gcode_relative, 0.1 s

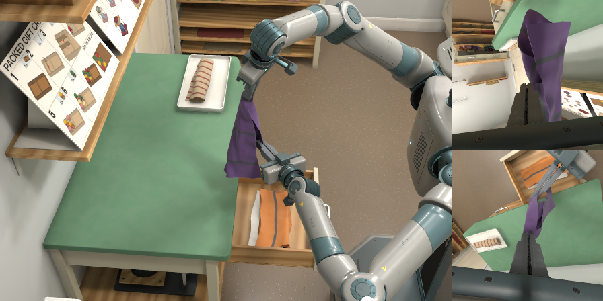R 651 32 1242, 19 -33 -93, 54 82 -18, 3. L 611 29 1043, 49 -86 -14, 87 49 0, 2. Base. Camera 597 1275 2195, 7 -72 -69, -100 -8 -2

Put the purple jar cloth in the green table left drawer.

T1 G91 G1 X0.0 Y0.0 Z0.0 A0.0 B0.0 C0.0 S4.4
T2 G91 G1 X0.0 Y0.0 Z0.0 A0.0 B0.0 C0.0 S0.0
M100 (base) -1.9 2.1 0.0
